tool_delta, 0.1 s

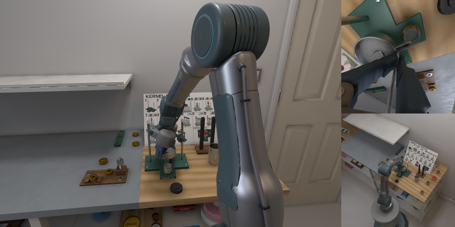R -54 446 677, -22 96 17, -59 0 -81, 3. Base. Camera 515, 0 35 94, 100 1 0

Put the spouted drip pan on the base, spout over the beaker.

R500500500500500500515 B500500500
